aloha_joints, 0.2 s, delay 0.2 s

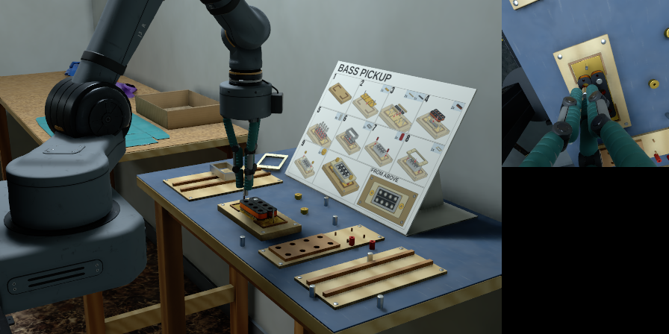R joints -59 45 24 113 -13 51 66, 461 215 75, -1 0 -100, 91 41 -1, 8. Torso joints 732. Base. Camera -104 -839 493, 46 83 -31, 88 -48 -1
[-1.030, 0.785, 0.418, 1.974, -0.233, 0.885, 1.156, 0.06, 0.732, 0.000, 0.000, 0.000]

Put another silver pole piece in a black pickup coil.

[-1.039, 0.795, 0.437, 1.990, -0.222, 0.836, 1.171, 0.00, 0.732, 0.000, 0.000, 0.000]
